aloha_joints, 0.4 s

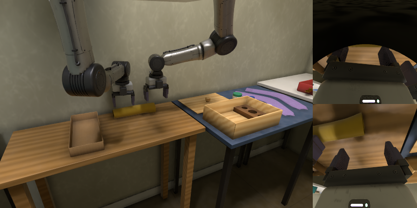R joints 23 34 -79 106 29 -78 75, 280 -122 850, 0 0 -100, -3 -100 0, 94. L joints -2 0 -33 89 -1 -88 22, 325 37 826, 0 0 -100, -20 -98 0, 80. Torso joints 559. Base. Camera -525 254 1203, 83 -39 -41, -43 -91 0
[-0.032, -0.002, -0.584, 1.562, -0.021, -1.531, 0.387, 0.85, 0.397, 0.589, -1.376, 1.845, 0.511, -1.362, 1.301, 1.00, 0.559, 0.000, 0.000, 0.000]

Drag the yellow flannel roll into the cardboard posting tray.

[-0.005, 0.030, -0.724, 1.581, 0.018, -1.553, 0.177, 0.85, 0.362, 0.788, -1.379, 2.068, 0.506, -1.368, 1.337, 1.00, 0.559, 0.000, 0.000, 0.000]
